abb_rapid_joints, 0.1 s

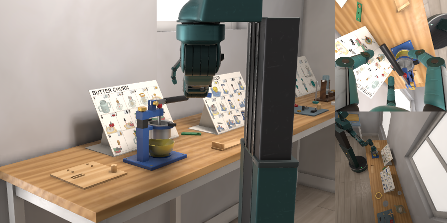R joints 94 62 81 1 -97 -166, 64 -601 305, 16 -13 -98, 23 97 -10, 90, tips 0 -53 153, 46 26 153, -46 27 152. Torso joints 688. Base. Camera 215 1206 567, -4 -98 -21, -100 4 0
MoveAbsJ [94.0,62.3,81.2,1.3,-97.0,-166.4], vmax, fine, tool0;
g_MoveTo 89.5;
Set_thumb [0.0,-53.1,152.7];
Set_index [45.8,26.5,152.6];
Set_middle [-46.0,26.6,152.4];
Set_torso [688.3];
Set_base [0.0,0.0,0.0];

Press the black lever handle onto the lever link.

MoveAbsJ [95.1,63.1,80.2,2.0,-96.7,-167.1], vmax, fine, tool0;
g_MoveTo 90.9;
Set_thumb [0.0,-54.2,152.7];
Set_index [46.3,26.8,152.5];
Set_middle [-46.6,26.9,152.3];
Set_base [-0.1,0.0,0.0];
